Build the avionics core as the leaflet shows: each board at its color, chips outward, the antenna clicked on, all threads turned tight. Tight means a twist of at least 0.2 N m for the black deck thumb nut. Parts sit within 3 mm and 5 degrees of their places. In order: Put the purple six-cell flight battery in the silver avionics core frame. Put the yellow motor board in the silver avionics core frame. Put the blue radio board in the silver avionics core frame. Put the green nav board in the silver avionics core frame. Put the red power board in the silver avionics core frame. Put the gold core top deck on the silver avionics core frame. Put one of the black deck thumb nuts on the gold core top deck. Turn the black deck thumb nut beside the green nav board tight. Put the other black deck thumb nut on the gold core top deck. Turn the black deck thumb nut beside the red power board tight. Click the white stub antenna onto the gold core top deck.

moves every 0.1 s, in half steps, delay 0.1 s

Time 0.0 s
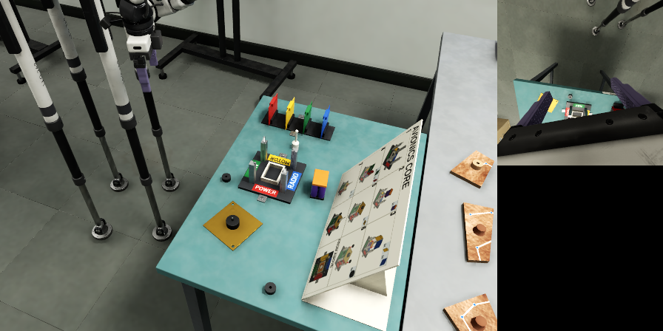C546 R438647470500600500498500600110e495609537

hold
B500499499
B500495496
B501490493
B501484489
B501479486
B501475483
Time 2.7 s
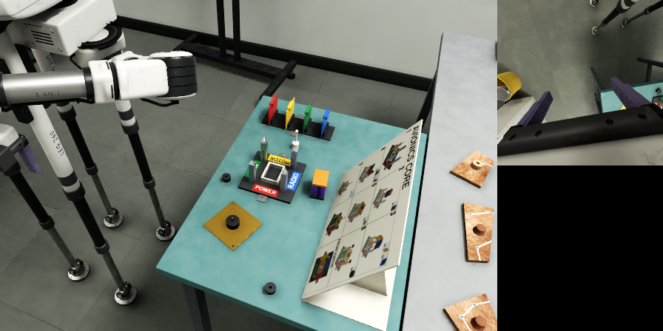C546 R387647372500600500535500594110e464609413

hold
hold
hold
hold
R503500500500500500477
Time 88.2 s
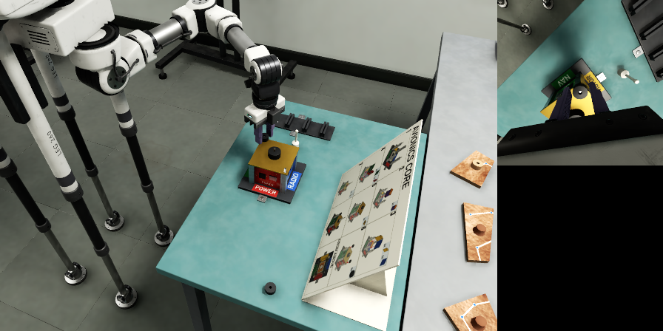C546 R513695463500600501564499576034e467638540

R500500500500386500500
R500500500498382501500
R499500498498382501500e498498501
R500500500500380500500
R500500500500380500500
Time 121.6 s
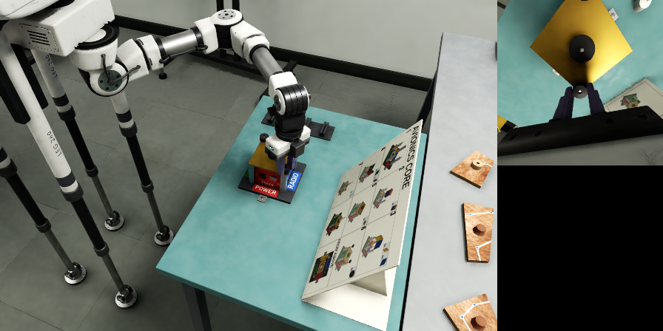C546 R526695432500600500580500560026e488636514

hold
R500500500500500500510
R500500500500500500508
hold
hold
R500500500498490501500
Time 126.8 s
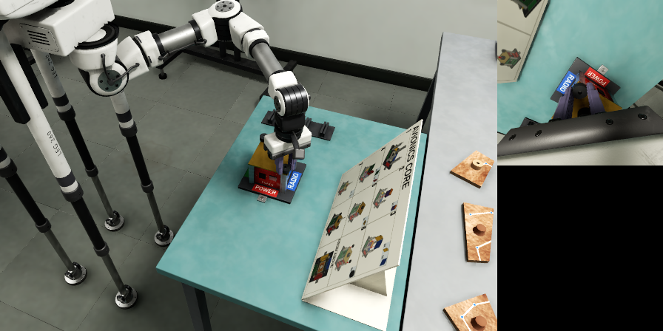C546 R526696432500600501403501478026e487630513

R502500496498620501500
R502500496498620501500
R500500497500620500500
R500500497500620500500
R500500497500622500500
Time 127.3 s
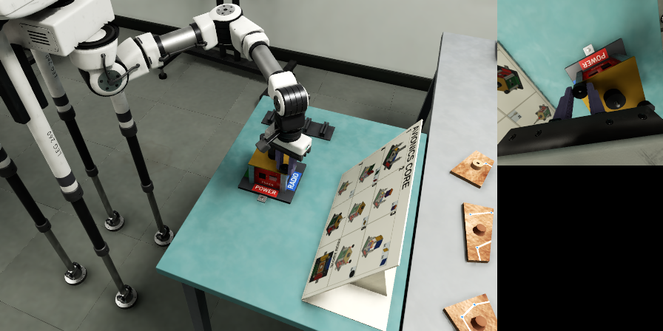C546 R526696432501600501435500576026e487633513

R500500497500622500500
R500500497500620500500
R500500497500620500500
R500500497500620500500
R499500498500620500500
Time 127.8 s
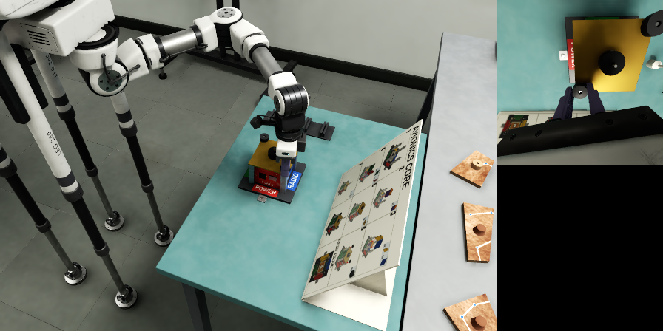C546 R526696432501600500537500593026e487635514

R499500498500612500500
R499500498500572500500
R499500498500528500500
hold
hold
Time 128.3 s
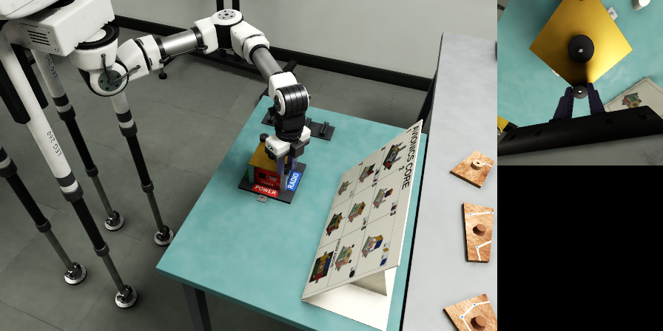C546 R526696432500600499580500560026e488637514

R500500500500500500510
R500500500500500500508
hold
hold
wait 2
R500500500500492500500
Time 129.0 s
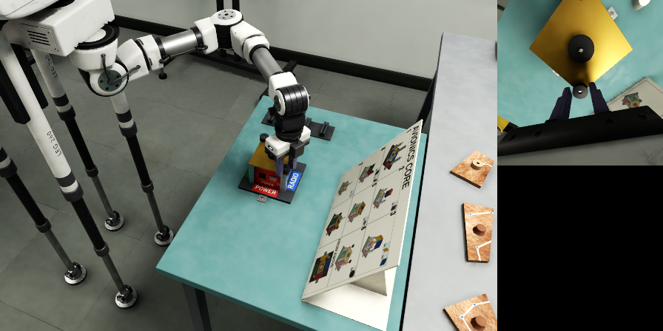C546 R526696432500600499580500560034e488637514

R500500500500452500500e500502500
R500500500500408500500
R500500500500386500500
R500500500500380500500
R500500500500380500500
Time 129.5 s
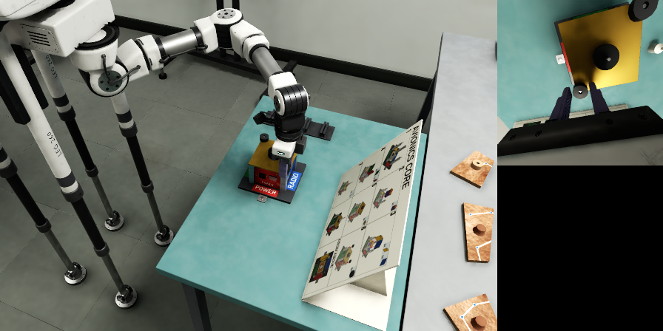C546 R526696432501600500515500599034e487635514

R500500500498382501500
R500500500498382501500e500498500
R500500500500380500500
R500500500500380500500
R500500500500382500500
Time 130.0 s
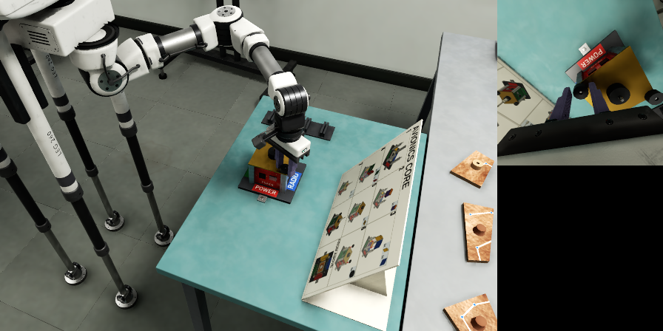C546 R526696432501600500419500558034e487633513

R500500500500382500500
R500500500500382500500
R500500500500382500500
R500500500500380500500
R500500500498380501500e498494501
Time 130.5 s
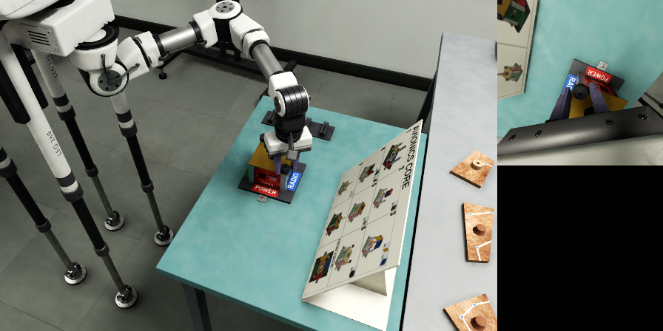C546 R526696432500600501411501455034e487629512

R500500500500382500500
R500500500500382500500
R500500500500382500500
R500500500500380500500
R500498500500380500500
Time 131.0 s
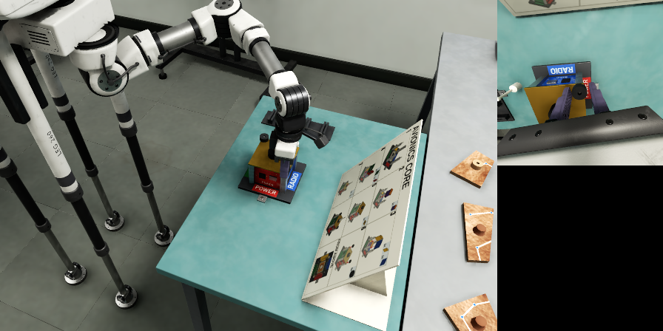C546 R526696432499600500499500400034e487626512

R500500500500382500500e497486500
R500500500500382500500
R500500500500382500500
R500500500500390500500
R500500500500430500500
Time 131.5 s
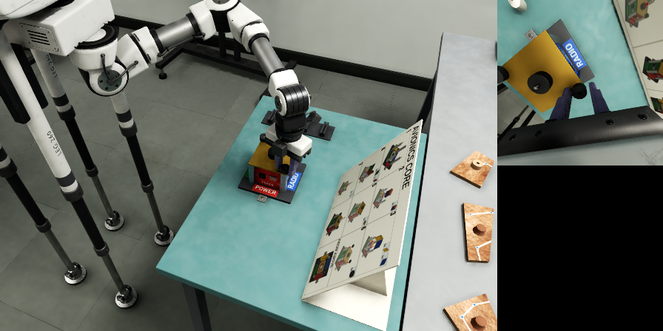C546 R526696432500600500587500450034e486621511

R500498500500472500500
R500500500
hold
R500500500500502500467
hold
hold
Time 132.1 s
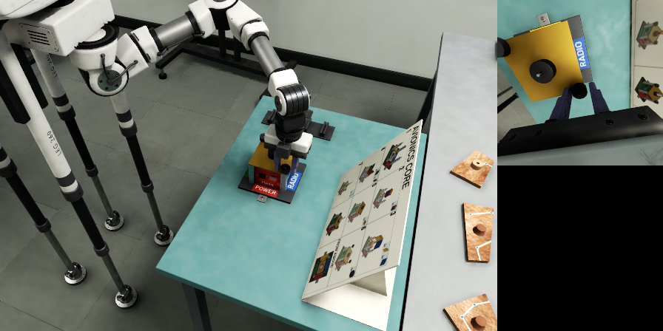C546 R526696432500600500592500461034e486620511

hold
hold
hold
R502500499500508500500
R502502499500548500500
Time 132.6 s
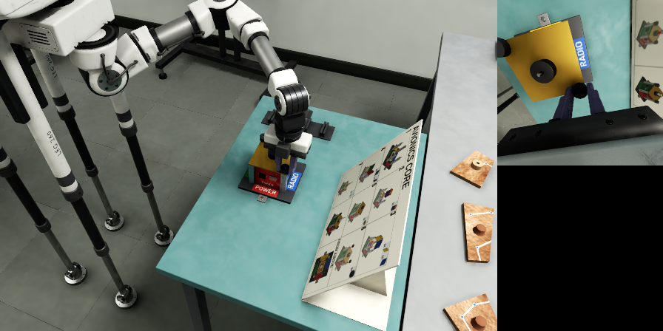C546 R526695432500600500591500459026e486620511

R502502499500592500500
R502502499500614500500
R502502499500620500500
R502502499500620500500
R502502499500620500500
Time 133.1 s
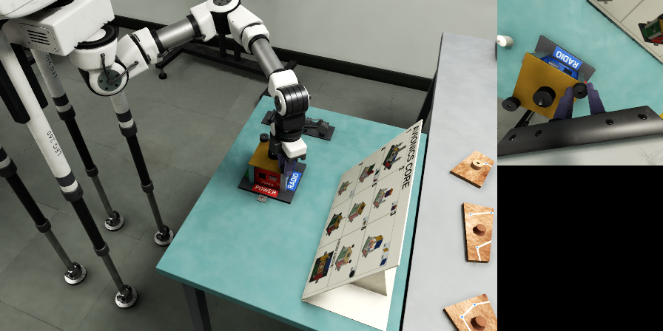C546 R526696432499600500518500402025e487625512

R502502499500620500500
R503502497500620500500
R503502497500620500500
R503502497500622500500e503522503
R503502497499622498500
